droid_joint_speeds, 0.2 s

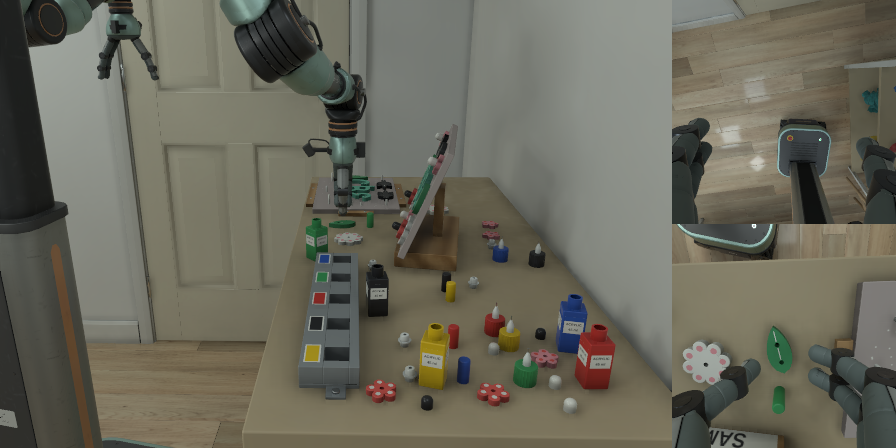R joints -11 33 85 34 -75 -16, 345 -446 49, 0 0 -100, 97 23 0, 42, tips 0 -30 146, 12 30 146, -12 30 147. L joints 35 -7 80 -6 -115 91, 578 186 287, 0 0 -100, 0 -100 0, 126, tips 0 75 145, 12 -74 147, -12 -74 147. Torso joints 930. Base. Camera -804 -723 420, 91 23 -33, 25 -97 0

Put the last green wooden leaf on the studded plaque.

[0.01, -0.02, -0.17, 0.02, 0.12, -0.43, 0.70, 0.000, -0.003, -0.001, 0.000, 0.002, -0.001, 0.000, 0.005, -0.001, 0.00, -0.01, 0.00, -0.01, 0.00, 0.00, 0.00, 0.000, 0.000, 0.000, 0.000, 0.000, 0.000, 0.000, 0.000, 0.000, 0.000, 0.000, 0.000, 0.00]
